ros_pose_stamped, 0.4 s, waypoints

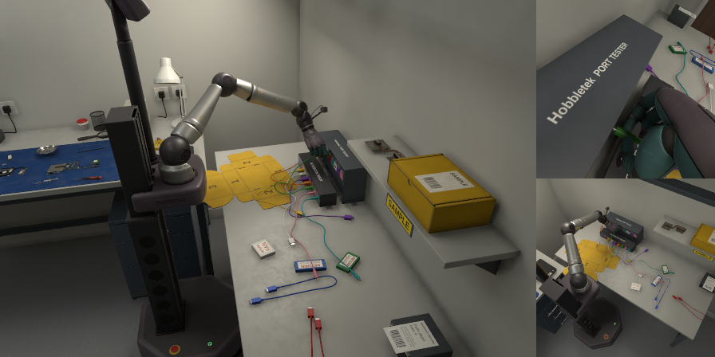R 674 146 961, 28 3 -96, 11 -99 0, 0, tips 15 37 105, 19 56 108, 7 46 63, -10 43 56, -22 42 51. Base. Camera 201 -1341 1819, 13 84 -53, 98 -17 -4
pose: {position: {x: 0.6736, y: 0.1464, z: 0.9614}, orientation: {x: -0.988, y: -0.055, z: -0.142, w: 0.008}}
gripper: {position: 0.0000}
thumb: {thumb_x: 0.0149, thumb_y: 0.0371, thumb_z: 0.1050}
index: {index_x: 0.0188, index_y: 0.0560, index_z: 0.1076}
middle: {middle_x: 0.0066, middle_y: 0.0455, middle_z: 0.0630}
ring: {ring_x: -0.0098, ring_y: 0.0431, ring_z: 0.0556}
little: {little_x: -0.0219, little_y: 0.0421, little_z: 0.0510}
base: {forward: 0.0000, left: 0.0000, turn_left: 0.000}

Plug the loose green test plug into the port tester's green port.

pose: {position: {x: 0.6849, y: 0.1497, z: 0.9622}, orientation: {x: -0.988, y: -0.058, z: -0.144, w: 0.010}}
thumb: {thumb_x: 0.0197, thumb_y: 0.0571, thumb_z: 0.0929}
index: {index_x: 0.0228, index_y: 0.0360, index_z: 0.0935}
ring: {ring_x: -0.0098, ring_y: 0.0433, ring_z: 0.0554}
little: {little_x: -0.0214, little_y: 0.0413, little_z: 0.0517}
